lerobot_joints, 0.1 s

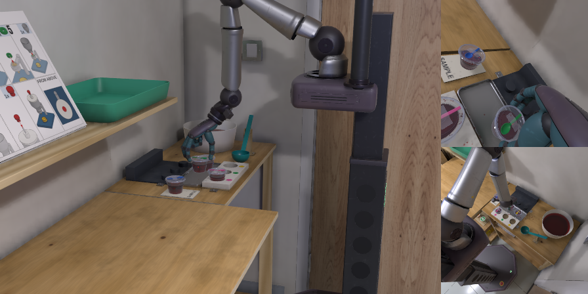R joints -4 63 -2 116 -28 -37 4, 475 78 68, 0 0 -100, 89 46 0, 60, tips 15 9 125, 24 84 126, 6 84 125, -10 40 60, -21 39 54. Torso joints 856. Base. Camera -175 1931 644, 29 -92 -26, -96 -30 0
{"j1.pos": -3.9, "j2.pos": 62.9, "j3.pos": -1.9, "j4.pos": 115.7, "j5.pos": -27.5, "j6.pos": -36.6, "j7.pos": 3.9, "grip.pos": 63, "thumb_x.pos": 14.9, "thumb_y.pos": 8.7, "thumb_z.pos": 124.5, "index_x.pos": 24.2, "index_y.pos": 84.0, "index_z.pos": 125.5, "middle_x.pos": 6.1, "middle_y.pos": 84.1, "middle_z.pos": 125.2, "ring_x.pos": -9.7, "ring_y.pos": 39.7, "ring_z.pos": 59.6, "little_x.pos": -21.2, "little_y.pos": 39.2, "little_z.pos": 54.1, "t1.pos": 856.4, "forward.pos": 0.0, "left.pos": 0.0, "turn_left.pos": 0.0}

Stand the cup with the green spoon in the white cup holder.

{"j1.pos": -4.3, "j2.pos": 60.0, "j3.pos": -2.6, "j4.pos": 121.6, "j5.pos": -26.5, "j6.pos": -39.4, "j7.pos": 2.4, "grip.pos": 47, "thumb_x.pos": 15.2, "thumb_y.pos": 16.5, "thumb_z.pos": 124.3, "index_x.pos": 23.4, "index_y.pos": 80.8, "index_z.pos": 125.5, "middle_x.pos": 6.1, "middle_y.pos": 80.0, "middle_z.pos": 124.6, "ring_x.pos": -9.8, "ring_y.pos": 40.3, "ring_z.pos": 58.9, "little_x.pos": -21.1, "little_y.pos": 40.2, "little_z.pos": 52.9, "t1.pos": 856.4, "forward.pos": -0.1, "left.pos": 0.1, "turn_left.pos": 0.0}
